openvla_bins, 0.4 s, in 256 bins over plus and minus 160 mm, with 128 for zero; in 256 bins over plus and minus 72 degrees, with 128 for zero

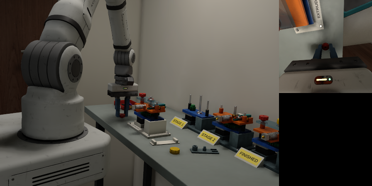R -70 81 1185, -5 98 19, -91 3 -41, 24. Base. Camera 349, 5 -98 -20

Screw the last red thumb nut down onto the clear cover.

137 91 113 130 98 122 0 128 128 128
